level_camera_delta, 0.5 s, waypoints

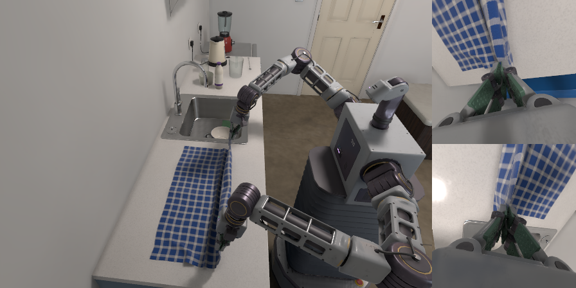R 80 796 1044, -27 96 3, -96 -27 11, 3. L 14 796 459, -27 96 2, 96 27 -11, 3. Camera 1844, 0 64 77, 100 0 0

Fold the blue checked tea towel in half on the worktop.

R574575491497500477502 L575576491498500477503
